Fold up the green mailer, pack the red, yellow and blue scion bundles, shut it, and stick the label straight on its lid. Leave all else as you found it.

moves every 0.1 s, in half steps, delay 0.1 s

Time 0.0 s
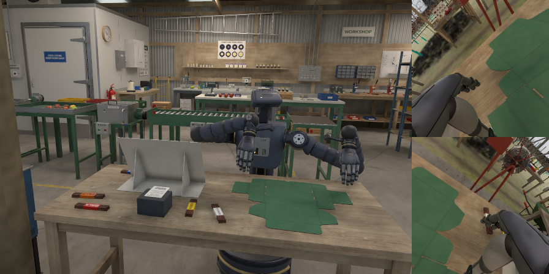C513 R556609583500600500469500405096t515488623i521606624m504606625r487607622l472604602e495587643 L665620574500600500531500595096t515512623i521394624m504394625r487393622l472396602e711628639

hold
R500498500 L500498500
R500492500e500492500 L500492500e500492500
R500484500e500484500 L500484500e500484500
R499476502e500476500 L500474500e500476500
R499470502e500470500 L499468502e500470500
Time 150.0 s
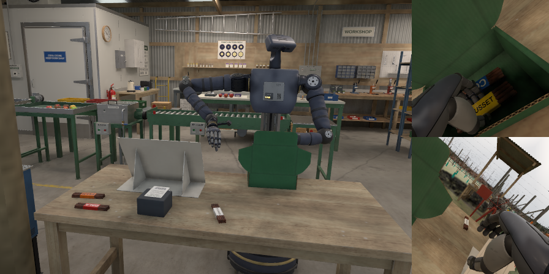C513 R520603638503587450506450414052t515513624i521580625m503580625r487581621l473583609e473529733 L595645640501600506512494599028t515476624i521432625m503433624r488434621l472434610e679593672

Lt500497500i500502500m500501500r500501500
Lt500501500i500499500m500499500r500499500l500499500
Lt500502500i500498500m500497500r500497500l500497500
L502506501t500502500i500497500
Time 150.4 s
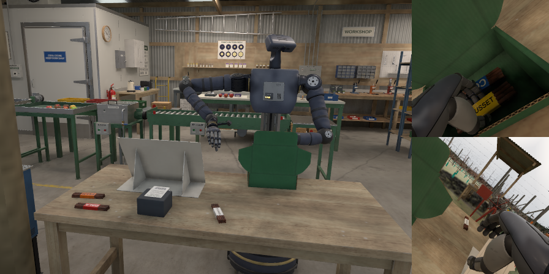C513 R520603638503587450506450414052t515513624i521580625m503580625r487581621l473583609e473529733 L595645640501600506512494599030t515477625i521431626m503432623r488433621l472434610e679593672

Li500498500
L502502501t500502500i500497500m500496501r500498500l500498500
L502492501i500498500m500495501r500498500l500498500
L501476498m500495501
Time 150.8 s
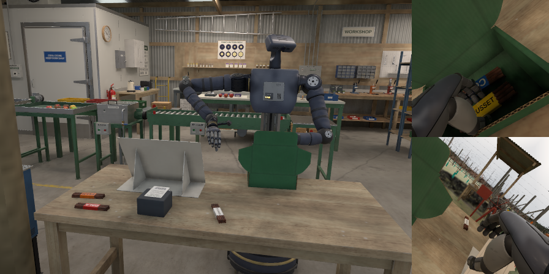C513 R520603638504587450506450414052t515513624i521580625m503580625r487581621l473583609e473529733 L596644640501600507512493599036t515479625i521428625m503429624r488430621l472430610e679593672

L501448498i500499500m500498501r500497500l500497500
L502428501m500501501l500494500e501488480
L507426501m500501501e504486477
L516434500
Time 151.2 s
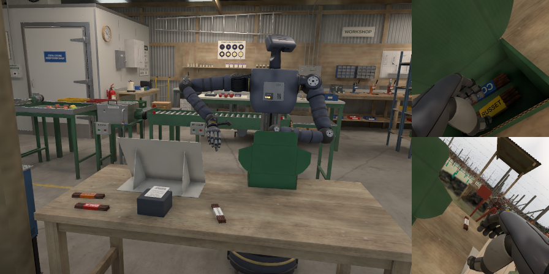C513 R520603637504587450506450414052t515513624i521580625m503580625r487581621l473583609e473529733 L596631640501600507512493599038t515480625i521427625m503428625r488427621l472425610e679591669

L536450501m501499500
L557466504
L576480506
L584490508e585476514
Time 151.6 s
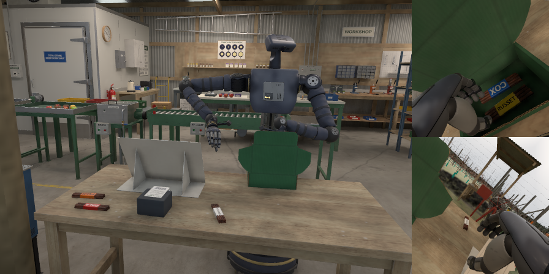C513 R520603637504587450506450414052t515513624i521580625m503580625r487581621l473583609e473529733 L607623640501600507512493599038t515480625i521427625m504427625r488427621l472424610e690589669

L589494507l500501500e591468516
L587494505
L586492504
L587490500r500499500l500499500
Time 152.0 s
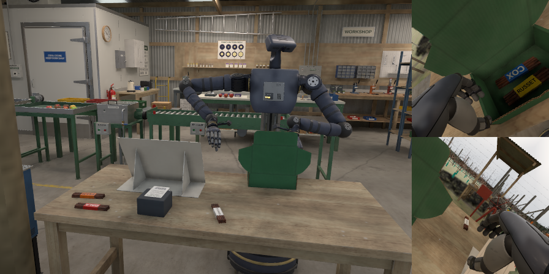C513 R520603637504587450506450414052t515513624i521580625m503580625r487581621l473583609e473529733 L627621641501600507512493599038t515480625i521427625m504427625r488427621l472425610e709581674

L585488486500496494500
L581484469501492490500i500499500m500499501e556448502
R500500500 L578480451500488487500e542450491
L578478438500484487500t500501500i500499500m500499500r500499500l500499500e529456490
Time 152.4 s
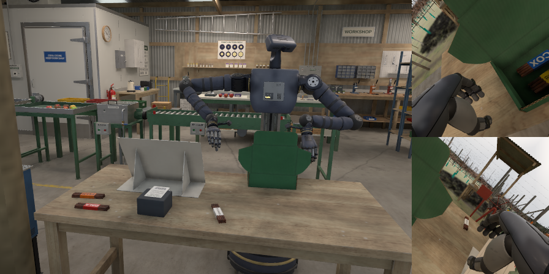C513 R521603638503587450506450414052t515513624i521580625m504580625r487581621l473583609e473529733 L645618635506600507506492600039t515480625i521426625m504426626r488426621l472424610e723570675

L578476435502482486500e525460489
L580474436500482484500i500499500m500499500r500498500e522462490
L580468442499482486500t500501500e524460494
L582464446499480489500t500501500i500499500m500499500l500499500
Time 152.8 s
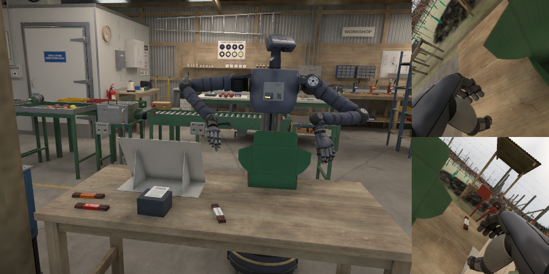C513 R520603637503587450506450414052t515513624i521580625m504580625r487581621l473583609e473528733 L662612621515598509492492599041t515481625i521425625m504425626r488424621l472423610e728561673

L582462449501478490500t500501500
L584462450501478490500t500502500i500499500m500499500r500499500l500498500
L584458456498478490500
L585452462496476492500i500499500m500499500
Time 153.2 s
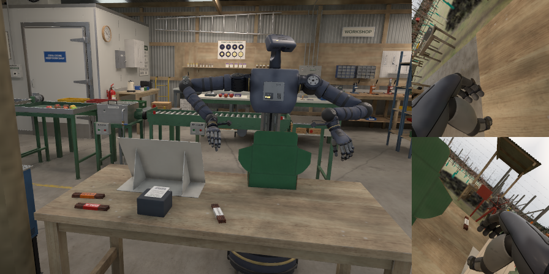C513 R520603637503587450506450413052t515513624i521580625m503580625r487581621l473583609e473528733 L681603610521597512475494597043t515482625i521424626m504424625r488423621l472421610e733553674

L587450466498474493500i500499500
L587450469498474496500t500501500i500499500m500498500r500499500l500499500
L586448473495472496500i500499500m500499500
L588446480495470496500t500502500i500498500m500499500r500498500l500499500
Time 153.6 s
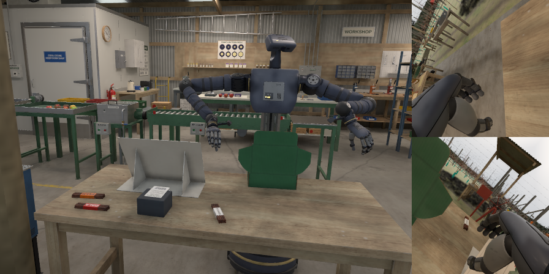C513 R520603638504587450506450414052t515513624i521580625m504580625r487581621l473583609e473528733 L697594604521597514459496591045t515483625i521423626m504423625r488423621l472420610e736547675

L590444487497470497500t500501500i500499500m500499500
L589442494496468499500t500502500i500499500l500499500
L587442500494468500500t500501500i500499500m500499500
L584444506493468502500t500501500m500499500r500499500l500498500
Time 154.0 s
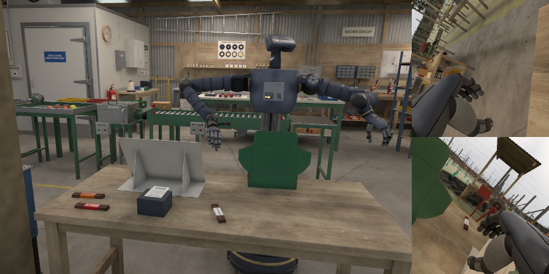C513 R520603637504587450506450414052t515513624i521580625m503580625r487581621l473583609e473528733 L719580601518597516436500577048t515485625i521422625m504422625r488421621l472419610e741536679

L581448516492466504500t500501500i500499500m500499500
L577452526490466505500i500498500m500498500r500498500
L572454532489466507500t500501500m500499500
L568456537488466508500t500502500m500499500l500499499
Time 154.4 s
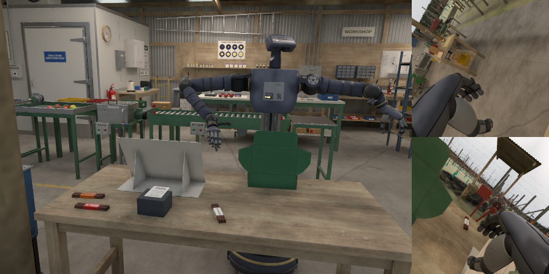C513 R521603637504587450506450413052t515513624i521580625m503580625r487581621l473583609e473528733 L734570605511598513420501561050t515486625i521420625m504420625r488420621l472418610e744527685

L560464543489466509500m500499500e510420556
L555470549488466511500i500499500r500499500l500498500e503424558
L551472551487468512500m500499500
L547476550488470511500
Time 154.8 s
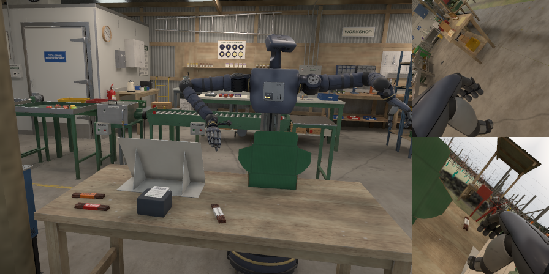C513 R520603637504587450506450413052t515513624i521580625m504580625r487581621l473583609e473529733 L748562616500600504407498536053t515487625i521419625m504419625r488419621l472416609e747506701

L530486533492482506500
hold
hold
hold
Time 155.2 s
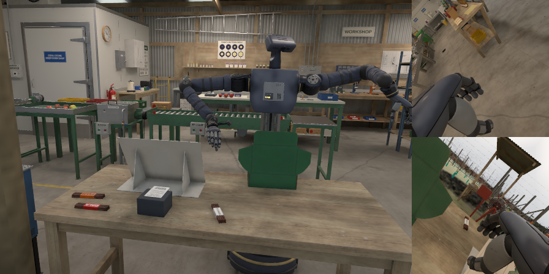C513 R520603638504587450506450414052t515513624i521580625m503580625r487581621l473583609e473529733 L751560620496600500404496528054t515487625i521419625m504419625r488419621l472416609e746501706

hold
hold
B500500498
B500500492
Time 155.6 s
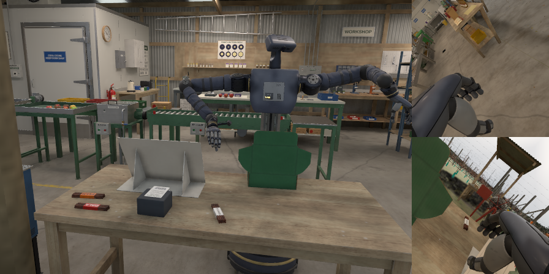C513 R520603638503587450506450414052t515513624i521580625m503580625r487581621l473583609e473529733 L751560619497600501404497528054t515487625i521419625m504419625r488419621l472416609e746501705

B500500482
B500500472
L496498499 B500500464
R497500503 B500500456
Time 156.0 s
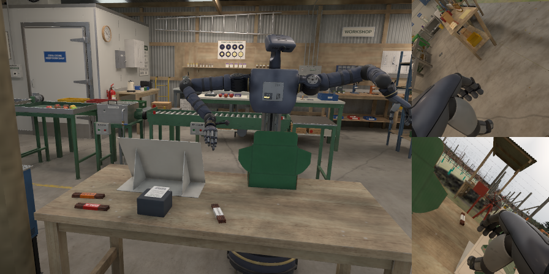C513 R513603645500587450499450413052t515513624i521580625m503580625r487581621l473583609e473529744 L742560609497600501407496536054t515487625i521419625m504419625r488419621l472416609e743501695

R497500503 B500500448
L498500499 B500500441
B500500435
B500500430
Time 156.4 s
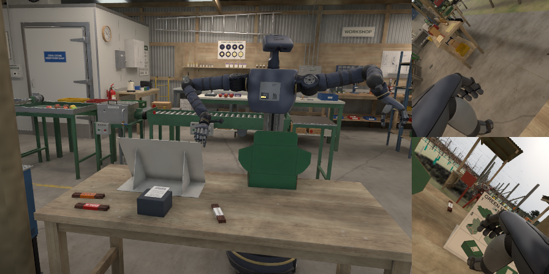C513 R500603661492587451486450414052t515513624i521580625m504580625r487581621l473583609e475529761 L721560592497600501413496549054t515487625i521419625m504419625r488419621l472416609e737501680

R499500502 B500500426
B500500423
L499498502 B500500420
B500500419
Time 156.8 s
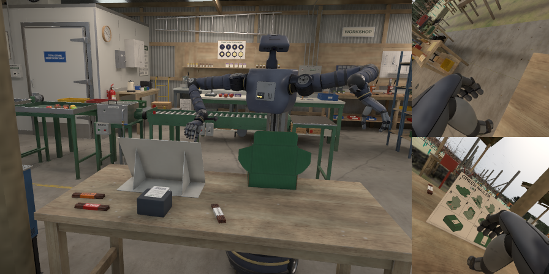C513 R484603693480587454465450421052t515513624i521580625m503580625r487581621l473583609e487528800 L680560569497600502428496570054t515487625i521419625m504419625r488419621l472416609e715502647

B500500418
L500500500 B500500419
B500500421
B500500424
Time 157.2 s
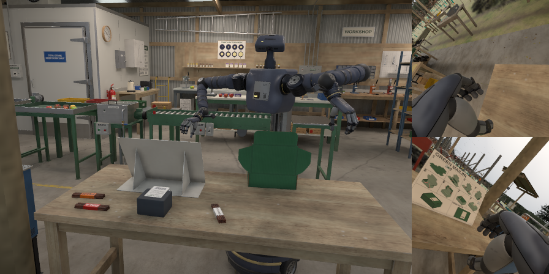C513 R477603726470587461447450432052t515513624i521580625m503580625r487581621l473583609e506528829 L636560558498600503448496585054t515487625i521419625m504419625r488419621l472416609e690502625

B500500428
B500500433
L503500500 B500500439
B500500446
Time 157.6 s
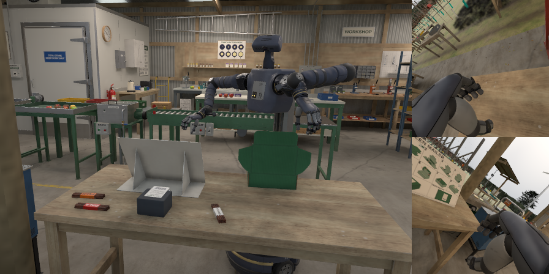C513 R477603755462587468434450444052t515513624i521580625m503580625r487581621l473583609e527528849 L599560558499600503466497594054t515487625i521419625m504419625r488419621l472416609e665502612

B500500454
B500500462
R500500497 L503500500 B500500470
B500500478
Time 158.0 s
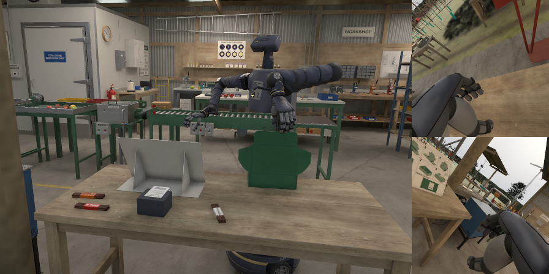C513 R480603771458587472427450453052t515513624i521580625m503580625r487581621l473583609e540529859 L577560561499600503478497597054t515487625i521419625m504419625r488419621l472416609e650501607

B500500488
R500500497 L503500500 B502500495
B507500497
B514500494
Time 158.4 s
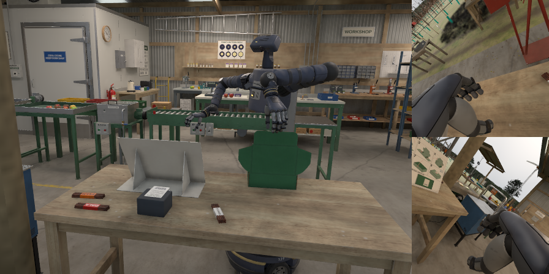C513 R481603774458587473426450454052t515513624i521580625m503580625r487581621l473583609e543529860 L573560562499600503480497598054t515487625i521419625m504419625r488419621l472416609e647501607

B523500490
B532500485
L491502498 B540500481
B547499478
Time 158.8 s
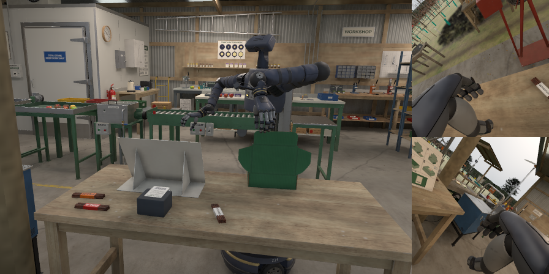C513 R471603775457587475425450457052t515513624i521580625m504580625r487581621l473583609e537529859 L557560560499600503483497599054t515487625i521419625m504419625r488419621l472416609e634501603

R499500502 B553499475
L496500502 B558499474
B562499472
B566498469
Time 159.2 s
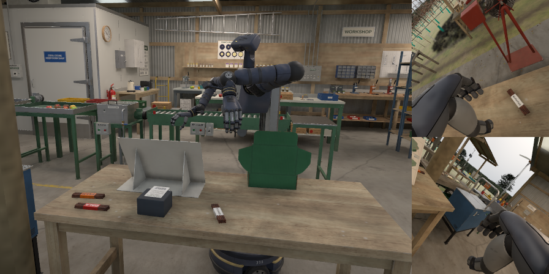C513 R449603780455587479422450463052t515513624i521580625m503580625r487581621l473583609e520529859 L515560558499600503492496600054t515487625i521419625m504419625r488419621l472416609e593501595

B569498468
B570498469
B570498470
B569498469
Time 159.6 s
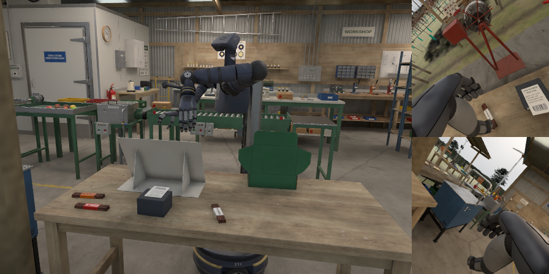C513 R424603789453587483418450471052t515513624i521580625m503580625r487581621l473583609e503529860 L468560561500600504502496600054t515487625i521419625m504419625r488419621l472416609e550501590

R502500501 B567498470
B564498471
B561498473
B556498476
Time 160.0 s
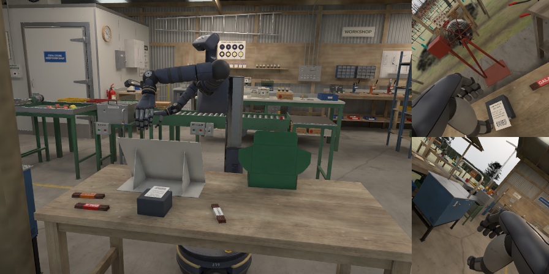C513 R404603797452587487416450478052t515513624i521580625m503580625r487581621l473583609e491529862 L430560567500600504509496599054t515487625i521419625m504419625r488419621l472416609e519501589

B550499479
B543499482
R504498498 L507498498500498500500 B535499485
B527499488
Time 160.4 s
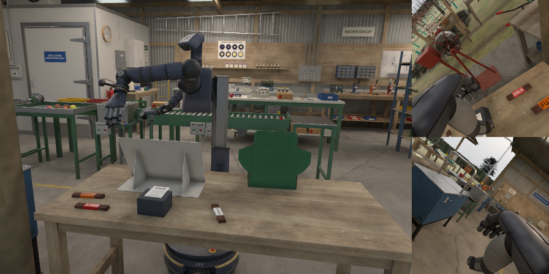C513 R388603805451587490415450483052t515513624i521580625m503580625r487581621l473583609e478529864 L399560574501600503516496599054t515487625i521419625m504419625r488419621l472416609e487501590

B519499493
B511500496
hold
hold
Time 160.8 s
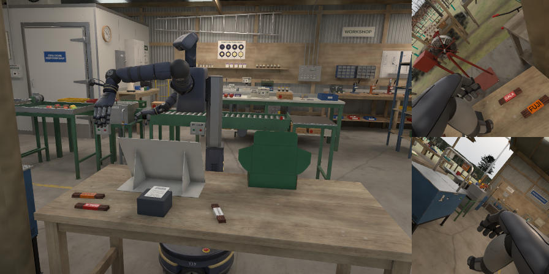C513 R382603808451587491414450485052t515513624i521580625m503580625r487581621l473583609e472529865 L389560577501600503517496598054t515487625i521419625m504419625r488419621l472416609e474501591

hold
hold
hold
hold
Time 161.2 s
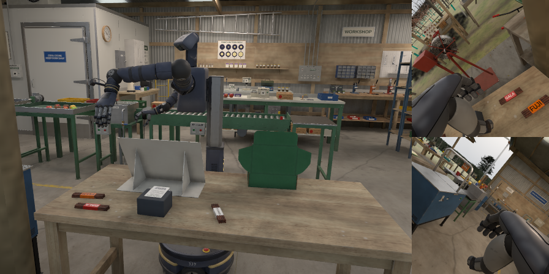C513 R383603808451587491415450485052t515513624i521580625m503580625r487581621l473583609e472529865 L390560577501600503517496598054t515487625i521419625m504419625r488419621l472416609e474501591

hold
hold
L497540485
L490580471
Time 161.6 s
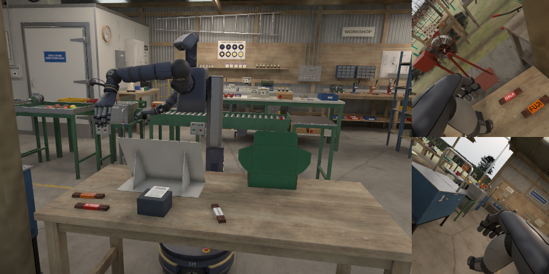C513 R383603808451587491415450485052t515513624i521580625m503580625r487581621l473583609e472529865 L389563576501600503517497598054t515487625i521419625m504419625r488419621l472416609e473502591

L488598464
L487598463
L488596464
L491594467
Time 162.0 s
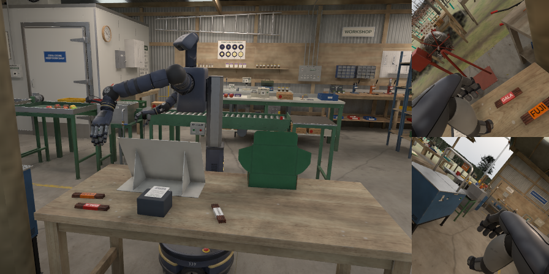C513 R383603808451587491415450485052t515513624i521580625m503580625r487581621l473583609e473529865 L386585568501600504517496598054t515487625i521419625m504419625r488419621l472416609e468509590

L491592467
L490594465
L488596464
L488594464499498502500
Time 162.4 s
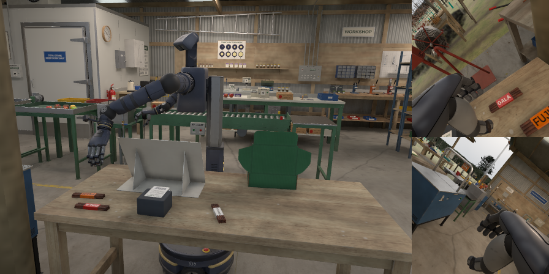C513 R383603808451587491415450485052t515513624i521580625m503580625r487581621l473583609e473529865 L385603561501600504517496598054t515487625i521419625m504419625r488419621l472416609e463517589

L490594465
L490594465
L490594465
L490586468
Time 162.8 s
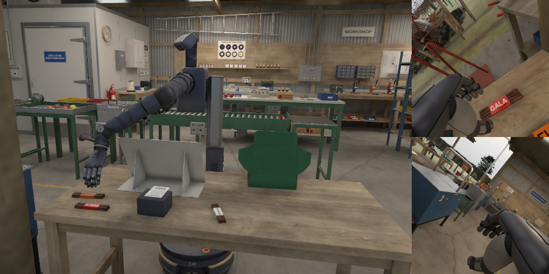C513 R383603808451587491415450485052t515513624i521580625m503580625r487581621l473583609e473529865 L382626553501600504516496599054t515487625i521419625m504419625r488419621l472416609e454536592

L493554481
hold
L500498500
hold
